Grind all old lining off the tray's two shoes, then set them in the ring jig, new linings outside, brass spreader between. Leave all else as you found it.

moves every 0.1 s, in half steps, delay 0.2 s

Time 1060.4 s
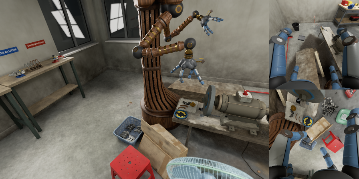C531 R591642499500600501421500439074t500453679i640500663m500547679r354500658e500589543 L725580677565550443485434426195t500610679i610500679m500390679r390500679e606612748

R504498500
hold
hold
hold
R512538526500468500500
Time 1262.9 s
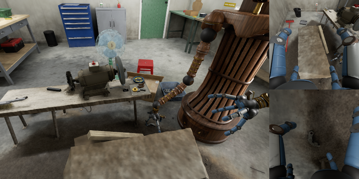C537 R563812501500600500405500470153t500411679i646500657m500583679r355500658e644687536 L622640376413550502464434566195t500610679i610500679m500390679r390500679e758672398

R494506500500516500500t500507500m500487500
R494506500500516500500t500507500m500488500
R491504499498516501500t500508500m500495500
R494504500498516501500t500509500m500495500
R494506500500516500500t500509500
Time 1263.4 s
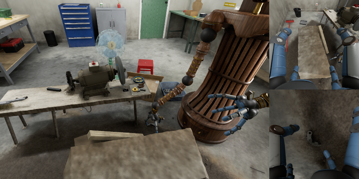C537 R560814501500600500401500485123t500423679i646500657m500566679r355500658e641687534 L622640376413550502464434566195t500610679i610500679m500390679r390500679e758672398

R494504500500514500500t500511500
R496502501500508500500t500503500i499500501m500494500
Rt500511498i495500505m500480496r505500504
Rt500503500i501500500m500500501r499500500
Ri501500499m500505501
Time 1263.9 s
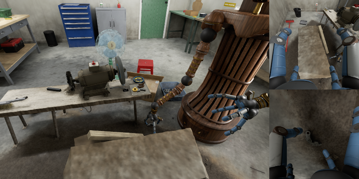C537 R559815501500600500400500495103t500435679i645500658m500558678r355500658e639686533 L622640376413550502464434566195t500610679i610500679m500390679r390500679e758672398

hold
R500504500
R500510500i503500497
R500514500
R502514499
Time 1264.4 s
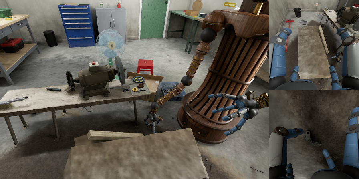C537 R559816501500600500400500494105t500437679i643500660m500562679r354500658e638686533 L622640376413550502464434566195t500610679i610500679m500390679r390500679e758672398

R502514499
R500512500
R500512500
R499512498
R500512500
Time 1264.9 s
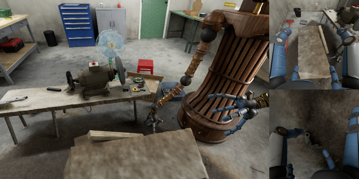C537 R559821501500600500400500494106t500437679i643500660m500563679r354500658e634685531 L622640376413550502464434566195t500610679i610500679m500390679r390500679e758672398

R500512500
R500512500500502500500
R500512500
hold
hold
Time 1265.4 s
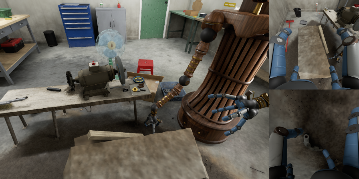C537 R559825501500600500400500495106t500437679i643500660m500563679r354500658e630683528 L622640376413550502464434566195t500610679i610500679m500390679r390500679e758672398

hold
hold
R500500500t500505500i503500497m500495500
R501502502501500502500
Rt500505500m500495500
R503500501t500505500m500495500
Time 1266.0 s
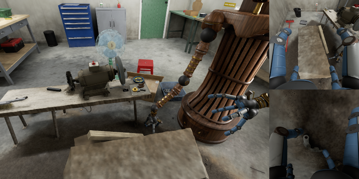C537 R559825501500600500400500495099t500441679i643500661m500560679r354500658e630683528 L622640376413550502464434566195t500610679i610500679m500390679r390500679e758672398

Rt500505500m500495500
Rt500505500m500499500
Rt500501500m500498500
Rt500511497i502500498m500483495r503500503
Rt500521493i498500501m500467489r508500506
Rt500529489i495500504m500457482
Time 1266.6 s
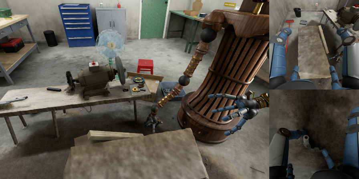C537 R559825501500600500400500495090t500446679i642500661m500556679r354500658e630683528 L622640376413550502464434566195t500610679i610500679m500390679r390500679e758672398

Rt500529489i493500505r508500506
Rt500530489i495500504m500458483r508500506
Rt500529489i497500502r508500505
Ri499500500r508500505
Rr508500505
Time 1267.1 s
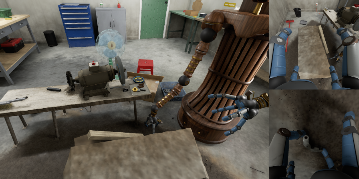C537 R559825501500600500400500495087t500447678i630500670m500554678r367500668e630683528 L622640376413550502464434566195t500610679i610500679m500390679r390500679e758672398

Ri501500499r508500505
R500494500r508500505
R501478502r509500504
R506460504500496500500
R524450513500488500500r505500502
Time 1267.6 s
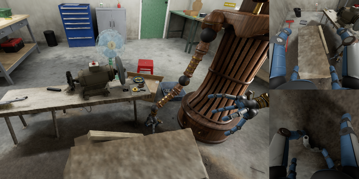C537 R559823501500600500400500495087t500447678i624500674m500554678r379500675e632684529 L622640376413550502464434566195t500610679i610500679m500390679r390500679e758672398

R540444524500482500500
R551440530500478500500
R554436532497474499500
R557436535497472499500
R557436535499472498500
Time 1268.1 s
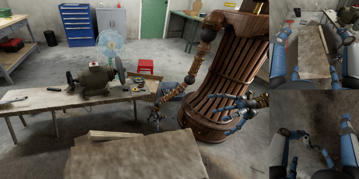C537 R570808507499600500402499478087t500447678i624500674m500554678r384500677e654690546 L622640376413550502464434566195t500610679i610500679m500390679r390500679e758672398

R557438535502474499500e557496571
R557438533500474500500
R541456526499480498500
hold
hold
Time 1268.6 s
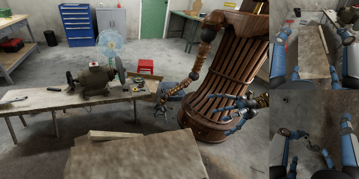C537 R584792515499600499410499456087t500447678i624500674m500554678r384500677e670688564 L622640376413550502464434566195t500610679i610500679m500390679r390500679e758672399

hold
hold
hold
R501500502
hold
hold
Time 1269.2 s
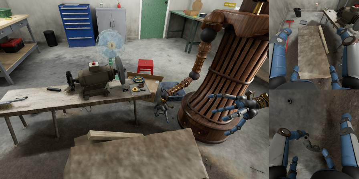C537 R584792515500600500411500455087t500447678i624500674m500554678r384500677e670689564 L622640376413550502464434566195t500610679i610500679m500390679r390500679e758672399

R501498502
R501496502 L503496501
R500492500e500494500 L503490501e499492498
R500484500e499486498 L501484502e499484498
R500476500e499478498 L501478502e498478501
R500470500e499472498 L501472502e498472501
R500466500e497466499 L500466500e500466500
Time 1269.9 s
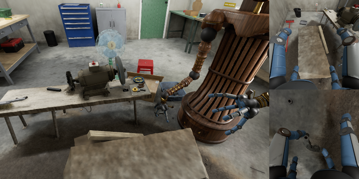C537 R584790516500600500410500455087t500447678i624500674m500554678r384500677e670686564 L622638376413550502464434566195t500610679i610500679m500390679r390500679e758669398

R500460500e500460500 L501460502e499460498
R500452500e500458500 L503454501e499456496
R500446500e501458502 L503446501e497454491
R500450500e500460500 L501450502e497456492
R500456500e500460500 L501456502e499458496
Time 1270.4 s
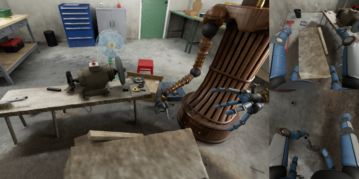C537 R584778516500600500410500455087t500447678i624500674m500554678r384500677e671675564 L622625376413550502464434566195t500610679i610500679m500390679r390500679e758658397

R500458500e499460498 L502458499e500460500
R500458500e499460498 L502458499e500460500
R500458500e499460498 L501458502e500460500
R501460502e499460498 L501460502e501460502
R501460502e499458498 L501460502e500460500
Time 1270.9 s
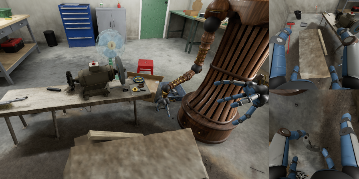C537 R584767515500600500410500455087t500447678i624500674m500554678r384500677e671664564 L622615376413550502464434566195t500610679i610500679m500390679r390500679e758647397

R500456500e499460498 L503456501e499458498
R500456500e499460498 L501458502e499458498
R500460500e497460499 L501460502e498460501
R500458500e498460501 L502458499e497460499
R500456500e500460500 L503456501e499460498
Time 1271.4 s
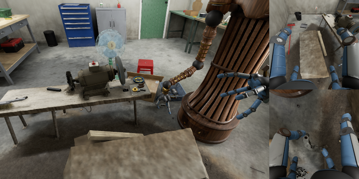C537 R584755516500600500410500455087t500447678i624500674m500554678r384500677e671653564 L622603376413550502464434566195t500610679i610500679m500390679r390500679e758636397

R503458501e499460498 L501458502e499460498
R503460501e499460498 L501460502e500460500
R500460500e499460498 L501460502e500460500
R500460500e499460496 L503460501e498460501
R500460500e499460498 L503460501e498460501
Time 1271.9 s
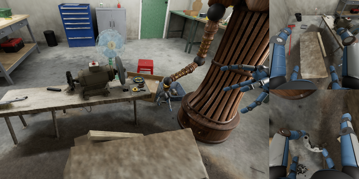C537 R585745516500600500410500455087t500447678i624500674m500554678r384500677e671642565 L622593376413550502464434566195t500610679i610500679m500390679r390500679e758625397

R500458500e497460499 L501460502e500460500
R501456502e500460500 L501456502e499458496
R501456502e499460498 L501456502e499458496
R500458500e499460498 L501458502e498460501
R500460500e497460497 L503462501e499460503
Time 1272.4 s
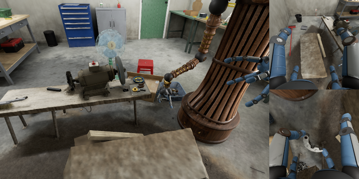C537 R584734516500600500410500455087t500447678i624500674m500554678r384500677e671631565 L622582376413550502464434566195t500610679i610500679m500390679r390500679e758614397

R500458500m498458483e497460499 L503460501e500460500
R500460500e499460498 L501458502e500460500
R501458502e499460498 L501458502e497458499
R501458502e499460498 L501458502e497458499
R500458500i505500497m502458483e499460498 L503458501e500458500
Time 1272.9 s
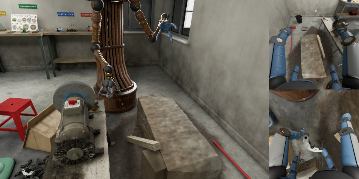C526 R441709646500600500543500410087t500447678i624500674m498554678r384500677e393606733 L581557682496550413434434465195t500610679i610500679m500390679r390500679e562589818

R500456500e502460499 L499456503e502458499
R500458500e502460499 L498458501e502460499
R498458501e501460497 L498460501e501460497
R498458501e502460499 L499458503e502458499
R500456500e502460499 L499456503e502458499
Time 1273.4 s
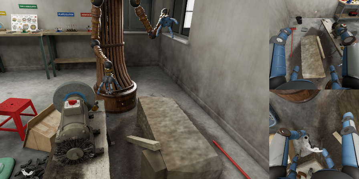C526 R441698646500600500543500410087t500447678i629500671m500554678r384500677e393595733 L581546681496550413434434465195t500610679i610500679m500390679r390500679e562578818

R501460502e501460497 L498460501e499460498
R499460503e501460497 L498460501e499460498
R498462501e504460499 L498462501e497460499
R500466500e505460496 L497466503e492462501
R500472500e505466496 L497474503e492470501
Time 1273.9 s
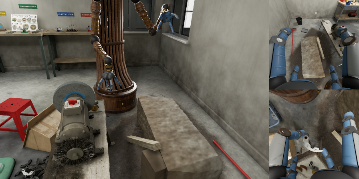C526 R441687646500600500543500410087t500447678i629500671m500554678r384500677e393584733 L581535681496550413434434465195t500610679i610500679m500390679r390500679e561567818

R498478501e503478497 L498480501e497478499
R498486501e502488499 L498486501e501488497
Le504494499
hold
hold
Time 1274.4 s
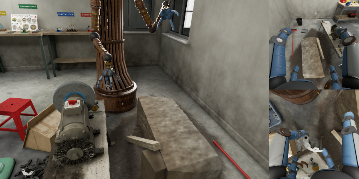C526 R441682646500600500543500410087t500447678i629500671m500554678r384500677e394578733 L581530682496550413434434465195t500610679i610500679m500390679r390500679e560562819

hold
R488442519498486501500
R477386536497474499500
R471366543497468499500
R473366542497468499500
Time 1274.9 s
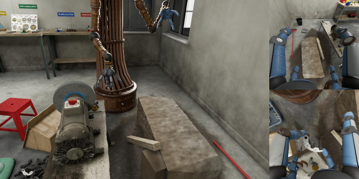C526 R439674649500600499549499413087t500447678i629500671m500554678r384500677e387577739 L581530681496550413434434465195t500610679i610500679m500390679r390500679e560562819

R474366540498468501500
R473368542498468501500e443478526
R473368542498468501500
R473368542498468501500
R473368542498468501500
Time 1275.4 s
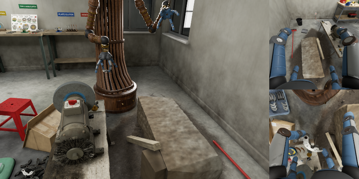C526 R432638660501600496573496431087t500447678i629500671m500554678r384500677e370571749 L581530682496550413434434465195t500610679i610500679m500390679r390500679e560562819

R474376538498470501500
R484422525501482502500
R495474508501494502500
R498498501
hold
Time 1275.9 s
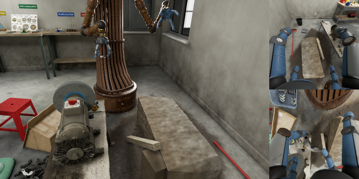C526 R427610668502600494586495450087t500447678i629500671m500554678r384500677e363567751 L581530682496550413434434465195t500610679i610500679m500390679r390500679e560562819

hold
B504496500
B512488500
B521479500
B528471500
